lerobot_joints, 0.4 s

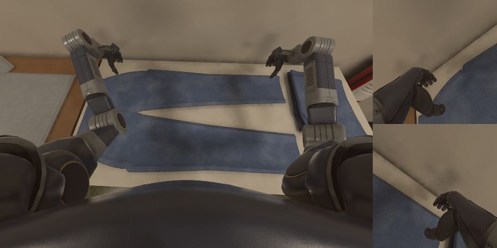R joints 51 55 -50 63 43 -65 -5, 623 -419 926, 0 0 -100, 100 -4 0, 62, tips 15 9 125, 21 86 126, 4 86 125, -12 86 122, -27 88 110. L joints 15 47 7 61 10 -74 -24, 654 347 924, 0 0 -100, -100 5 0, 63, tips 15 -8 125, 21 -86 126, 4 -86 125, -12 -86 122, -27 -88 110. Torso joints 620. Base. Head 0 66. Camera 94 -1 1458, 40 0 -91, 0 -100 0
{"right_j1.pos": 51.3, "right_j2.pos": 55.1, "right_j3.pos": -50.0, "right_j4.pos": 62.7, "right_j5.pos": 43.4, "right_j6.pos": -65.1, "right_j7.pos": -5.2, "right_grip.pos": 65, "right_thumb_x.pos": 15.1, "right_thumb_y.pos": 8.7, "right_thumb_z.pos": 124.5, "right_index_x.pos": 21.0, "right_index_y.pos": 85.7, "right_index_z.pos": 125.6, "right_middle_x.pos": 4.0, "right_middle_y.pos": 85.9, "right_middle_z.pos": 125.2, "right_ring_x.pos": -12.4, "right_ring_y.pos": 86.2, "right_ring_z.pos": 121.7, "right_little_x.pos": -27.1, "right_little_y.pos": 88.2, "right_little_z.pos": 109.5, "left_j1.pos": 15.2, "left_j2.pos": 47.1, "left_j3.pos": 7.4, "left_j4.pos": 61.1, "left_j5.pos": 9.5, "left_j6.pos": -74.0, "left_j7.pos": -24.5, "left_grip.pos": 65, "left_thumb_x.pos": 15.1, "left_thumb_y.pos": -8.2, "left_thumb_z.pos": 124.7, "left_index_x.pos": 21.0, "left_index_y.pos": -85.9, "left_index_z.pos": 125.7, "left_middle_x.pos": 4.1, "left_middle_y.pos": -85.5, "left_middle_z.pos": 125.2, "left_ring_x.pos": -12.4, "left_ring_y.pos": -86.0, "left_ring_z.pos": 121.6, "left_little_x.pos": -27.1, "left_little_y.pos": -88.2, "left_little_z.pos": 109.5, "t1.pos": 620.4, "forward.pos": 0.0, "left.pos": 0.0, "turn_left.pos": 0.0, "pan.pos": 0.0, "tilt.pos": 66.0}

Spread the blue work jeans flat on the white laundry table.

{"right_j1.pos": 47.0, "right_j2.pos": 54.9, "right_j3.pos": -49.6, "right_j4.pos": 52.3, "right_j5.pos": 44.1, "right_j6.pos": -56.9, "right_j7.pos": -8.9, "right_grip.pos": 65, "right_thumb_x.pos": 15.2, "right_thumb_y.pos": 8.4, "right_thumb_z.pos": 124.5, "right_index_x.pos": 21.0, "right_index_y.pos": 85.9, "right_index_z.pos": 125.6, "right_middle_x.pos": 4.1, "right_middle_y.pos": 85.7, "right_middle_z.pos": 125.2, "right_ring_x.pos": -12.5, "right_ring_y.pos": 86.0, "right_ring_z.pos": 121.7, "right_little_x.pos": -27.1, "right_little_y.pos": 88.1, "right_little_z.pos": 109.6, "left_j1.pos": 18.6, "left_j2.pos": 49.0, "left_j3.pos": 8.3, "left_j4.pos": 49.6, "left_j5.pos": 11.6, "left_j6.pos": -65.4, "left_j7.pos": -30.3, "left_grip.pos": 66, "left_thumb_x.pos": 15.2, "left_thumb_y.pos": -7.9, "left_thumb_z.pos": 124.7, "left_index_x.pos": 21.0, "left_index_y.pos": -86.0, "left_index_z.pos": 125.7, "left_middle_x.pos": 4.1, "left_middle_y.pos": -85.2, "left_middle_z.pos": 125.2, "left_ring_x.pos": -12.5, "left_ring_y.pos": -85.9, "left_ring_z.pos": 121.6, "left_little_x.pos": -27.1, "left_little_y.pos": -88.2, "left_little_z.pos": 109.6, "t1.pos": 620.8, "forward.pos": -0.1, "left.pos": 0.1, "turn_left.pos": 0.0, "pan.pos": 0.0, "tilt.pos": 65.9}
